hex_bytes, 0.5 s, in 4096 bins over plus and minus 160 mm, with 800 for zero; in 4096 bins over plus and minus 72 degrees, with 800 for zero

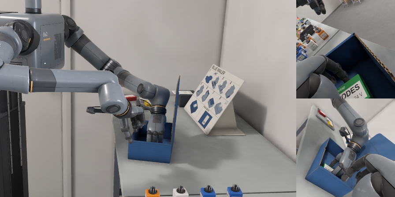R -25 452 1161, 25 95 18, 34 -26 90, 32, tips 16 13 123, 26 79 125, 6 44 75, -13 40 67. L 45 575 1331, 1 100 0, 6 0 100, 32, tips 16 -12 124, 26 -76 125, 6 -45 64, -14 -43 57. Base. Camera 600, 1 27 96, 100 -5 0

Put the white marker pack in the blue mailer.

800800800800800800AAE8008008008008008008008008008008008008008008008008008009A080382E80080F7A98018008038547FF80A847800800800
